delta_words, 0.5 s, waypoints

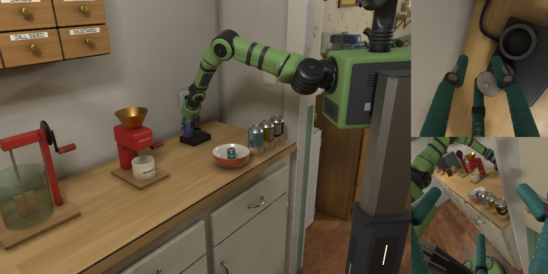R 602 229 1431, -98 7 -20, -21 -20 96, 102. L -119 517 1465, -29 79 53, 95 30 8, 37. Camera 1511, -2 37 93, 100 5 0

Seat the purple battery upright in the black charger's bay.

R right 0 L down 7 near 1 close 12
